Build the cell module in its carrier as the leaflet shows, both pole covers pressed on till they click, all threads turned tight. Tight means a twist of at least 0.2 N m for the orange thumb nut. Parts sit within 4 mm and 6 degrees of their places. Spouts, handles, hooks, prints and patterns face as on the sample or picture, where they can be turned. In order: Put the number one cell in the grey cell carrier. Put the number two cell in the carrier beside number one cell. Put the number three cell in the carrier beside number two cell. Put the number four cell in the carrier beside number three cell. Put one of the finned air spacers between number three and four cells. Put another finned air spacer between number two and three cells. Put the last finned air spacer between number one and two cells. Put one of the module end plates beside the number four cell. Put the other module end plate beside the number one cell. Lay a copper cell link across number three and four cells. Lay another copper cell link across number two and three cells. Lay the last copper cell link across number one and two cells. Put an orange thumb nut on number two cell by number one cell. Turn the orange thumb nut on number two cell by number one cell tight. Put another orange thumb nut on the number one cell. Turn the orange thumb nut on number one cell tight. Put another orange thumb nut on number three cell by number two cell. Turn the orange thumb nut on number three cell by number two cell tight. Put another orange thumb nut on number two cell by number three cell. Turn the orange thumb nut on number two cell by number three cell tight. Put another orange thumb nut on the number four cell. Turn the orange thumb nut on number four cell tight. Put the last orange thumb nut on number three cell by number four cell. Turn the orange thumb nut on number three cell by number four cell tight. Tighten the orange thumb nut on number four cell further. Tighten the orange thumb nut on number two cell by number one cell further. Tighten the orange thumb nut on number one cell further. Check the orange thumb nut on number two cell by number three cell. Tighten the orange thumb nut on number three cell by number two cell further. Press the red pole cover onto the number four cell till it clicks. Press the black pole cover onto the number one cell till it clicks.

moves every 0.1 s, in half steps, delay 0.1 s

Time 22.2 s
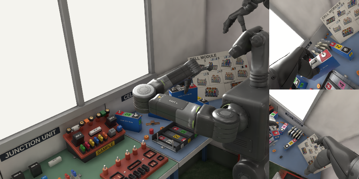C524 R627596624500600500431500573096t515488623i521606624m504606625r487607622l472604602e703591581 L553659594495598519527520406019t516475624i515427625m506455563r490458556l478459551e499627511

L484492470500458500500e514484515
L484492470500460500500t503458480m500499499r499499500e516478515
L484496470497458500500e518484519
L484496470497458500500e518472516
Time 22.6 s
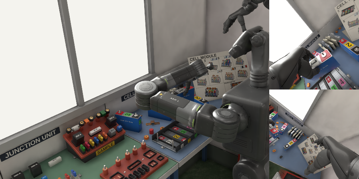C524 R627596624500600500431500573096t515488623i521606624m504606625r487607622l472604602e703591581 L549660588490598517553520417019t516475624i515427625m506455563r490457556l478459551e501625513

Re501504499 L484496470500460500500e520454510
L483498468500458500500e520440505
L483494471500458500500e529434507
L486498471500458500500e532434507
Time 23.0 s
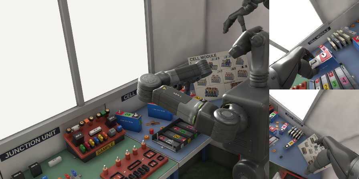C524 R627596624500600500431500573096t515488623i521606624m504606625r487607622l472604602e703591581 L546661582486598513574519436020t515475624i515427625m506455562r490457556l478459551e505618515

L483500471499458501500e533438505
L483500471500460500500e534442504
L483502471500458500500e534442501
L483502471500458500500e538444502
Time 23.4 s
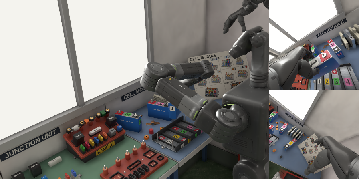C524 R627596624500600500431500573096t515488623i521606624m504606625r487607622l472604602e703591581 L542663577483598508589519459020t515475624i515427625m506455562r490457556l478459551e510606516

L484502470500458500500e540448504
L483504471500460500500e537458504
L483504471500458500500e533466505
L481506470500458500500e533472505
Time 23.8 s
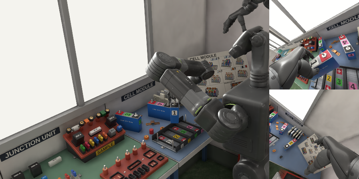C524 R627596624500600500431500573096t515488623i521606624m504606625r487607622l472604602e703591581 L539665572482598503597519487020t515475624i515427625m506455562r490457556l478459551e517596516

L481506470500458500500e524482506
L481508470499460499500e523486507
L483508471499458499500e522488509
L482510473500458500500e516494509
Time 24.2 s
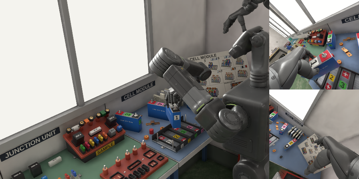C524 R627596624500600500431500573096t515488623i521606624m504606625r487607622l472604602e703591581 L535668566482598497597518515020t515475624i515427625m506455562r490457556l478459551e522593517

L483514471500458500500e505508510
L481514470500460500500e495518509
L481516470500460500500e492518506
L480520471500458500500e490520508
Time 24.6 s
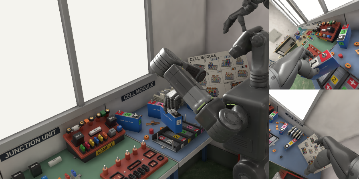C524 R627596624500600500431500573096t515488623i521606624m504606625r487607622l472604602e703591581 L532672560484598493589518542020t515475624i515427625m506455562r490457556l478459551e522594519

L482524473500460500500e489524509
L485532475500466500500e489524509
L489532479500474500500
L495520488500484500500
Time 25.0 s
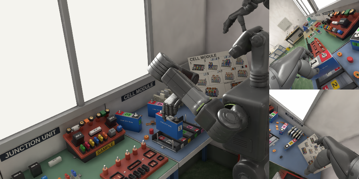C524 R627596624500600500431500573096t515488623i521606624m504606625r487607622l472604602e703591581 L528680555486598489575518564020t515475624i515427625m506455562r490457556l478459551e519598520

L498506496
L501500499
L501498499
L500498497
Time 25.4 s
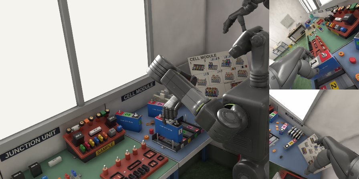C524 R627596624500600500431500573096t515488623i521606624m504606625r487607622l472604602e703591581 L528683555487598488572518567020t515475624i515427625m506455562r490457556l478459551e519601521

L500498497
hold
Lt506458480l500499499
hold
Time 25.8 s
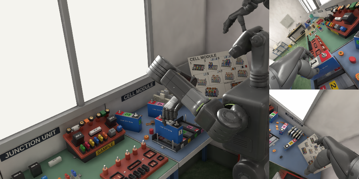C524 R627596624500600500431500573096t515488623i521606624m504606625r487607622l472604602e703591581 L528684555487598488572518567020t515475624i515427625m506455562r490457556l478459551e518602521

hold
hold
L501498499501502499500e504496501
L501504499e506498503
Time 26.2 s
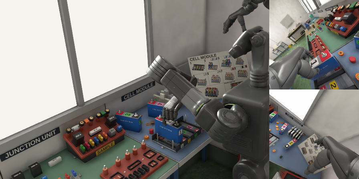C524 R627596624500600500431500573096t515488623i521606624m504606625r487607622l472604602e703591581 L528684555487598488572518567020t516475624i515427625m506455562r490457556l478458551e518602521

L501508499501502499500e507498504
L500506497e509498505
L499500499e507496504
Le506496503
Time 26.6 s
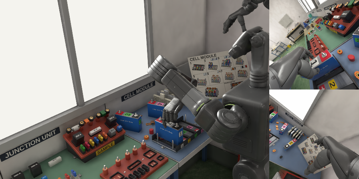C524 R627596624500600500431500573096t515488623i521606624m504606625r487607622l472604602e703591581 L528687555488599489573517566020t516475624i515427625m506455562r490457556l478458551e519602522

hold
hold
L503502497e507496504
L503514497e515498511
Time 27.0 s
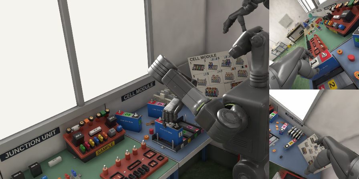C524 R627596624500600500431500573096t515488623i521606624m504606625r487607622l472604602e703591581 L528687555488599489573517567020t516475624i515427625m506455562r490457556l478458551e520601522

L501518499e519500515
L499512499e516500512
L500502497e509498505
L500496497503500500500e506496503
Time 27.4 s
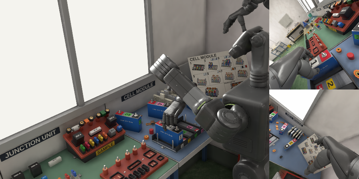C524 R627596624500600500431500573096t515488623i521606624m504606625r487607622l472604602e703591581 L528692555487599489573517567020t516475624i515427625m506455562r490457556l478458551e522602524

Le504498501
hold
L500496497
L500492497
hold
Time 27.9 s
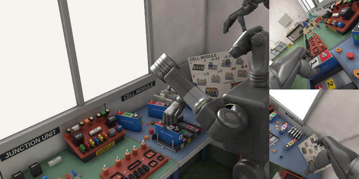C524 R627596624500600500431500573096t515488623i521606624m504606625r487607622l472604602e703591581 L528692555487599490573516567020t516475624i515427625m506455562r490457556l478458551e523601524

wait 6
L500492497
hold
hold
hold
L500498497t503465486i506538485
Lt501486497i502516497
Lt500501500i500499500
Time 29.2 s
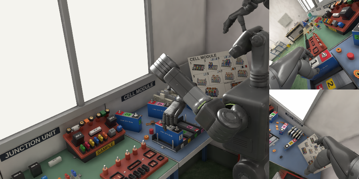C524 R627596624500600500431500573096t515488623i521606624m504606625r487607622l472604602e703591581 L528692555488599490573516567020t516476624i515427625m506455562r490457556l478458551e522601524

Li500498500
Lt500500499i500497500
Lt500500499i500498500
Lt500501500i500497500
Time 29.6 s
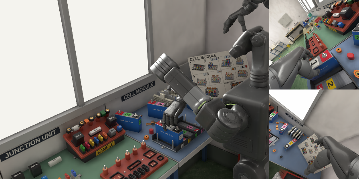C524 R627596624500600500431500573096t515488623i521606624m504606625r487607622l472604602e703591581 L528691555487599490573516567025t516479624i515425625m506455562r490457556l478458551e522601524

Lt500501500i500499500
Li500501500
Li500503500
Li500503500
hold
Rm500499500
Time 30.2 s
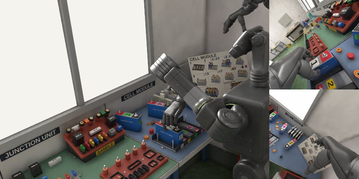C524 R627596624500600500431500573096t515488623i521606624m504606625r487607622l472604602e703591581 L528691555487599490573516567025t516480624i515426625m506455562r490457556l478458551e522601524

Ri498500500m500488501r500494501l500499500 Li500501500
Ri496500500m500457488r500467498l502482507
Ri495500500m502443464r502439474l505451500
Rm502458455r502446453l507438474
Ri498500500m502482467r504472453l505458452 Li500502500
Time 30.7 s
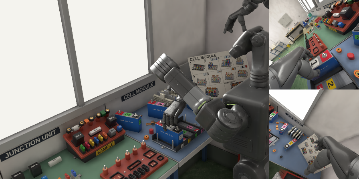C524 R627596624500600500431500573081t515488623i517606624m504562611r486568617l473581609e703591581 L528691555487599490573516567025t516480624i515426625m506455562r490457556l478458551e522601524

Rl503486462
Rm500498493r500499492l500502483
Rr500500495l500501496
Rm500500497r500500496l501500497
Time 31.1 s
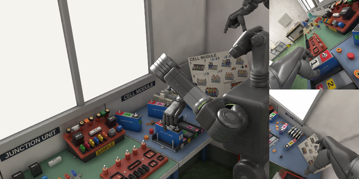C524 R627596624500600500431500573072t515488623i515605624m506544577r490540570l478539563e703591581 L528691555487599490573516567025t516480624i515426626m506455562r490457556l478458551e522601524

R501500501 Li501502499
R509504505499500501500 Li501503499
R515508511497498503500e511516502
R522514514496498504500e516522501
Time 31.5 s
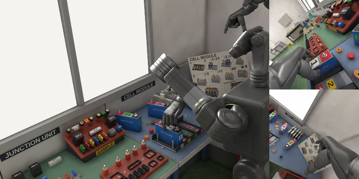C524 R627596624499600500431500573072t515488623i515606624m506544575r490540567l479539560e703592581 L528691554488599490573516567025t516480624i515426625m506455562r490457556l478458551e522601524

R526520518495498506500e520526499
R530526524495496506500e523536504
R531534528493494507500e523542507
R533542529492492509500e523550510 Li500504500
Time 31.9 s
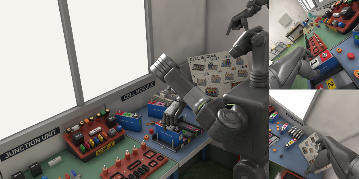C524 R633600628495600496430499571072t515488623i515606624m506544575r490540567l479539560e707597581 L528691554488599490573516567025t516480624i515426625m506455562r490457556l478458551e522601524

R530550530491490510500e522556512
R526556531492486512500e519558515
R517564532492484512500e514564521
R506568529492480512500e508568526
